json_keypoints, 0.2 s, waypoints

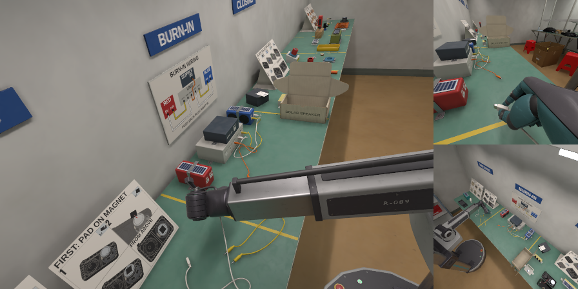R 705 -106 109, 44 -38 -81, -73 -68 -8, 0, tips 16 43 122, 16 62 122, 6 34 71, -8 29 64, -17 31 56. Base. Camera 455 450 785, 28 -76 -58, -96 -25 -15
{"arm": {"points": [652.1, -60.2, 206.3, 712.4, -99.1, 109.5, 697.8, -112.7, 108.0], "thumb": [16.0, 43.2, 121.8], "index": [15.8, 62.2, 122.2], "middle": [6.5, 33.5, 71.4], "ring": [-7.6, 28.5, 63.5], "little": [-17.3, 31.2, 56.3]}, "base": [0.0, 0.0, 0.000]}

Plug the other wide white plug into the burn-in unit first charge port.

{"arm": {"points": [652.6, -60.6, 205.8, 713.0, -99.4, 109.0, 698.4, -113.0, 107.5], "thumb": [17.1, 55.3, 116.7], "index": [17.8, 49.6, 119.1], "middle": [6.5, 33.3, 70.5], "ring": [-7.8, 28.6, 62.3], "little": [-16.8, 31.3, 56.9]}, "base": [1.5, -57.1, 0.000]}
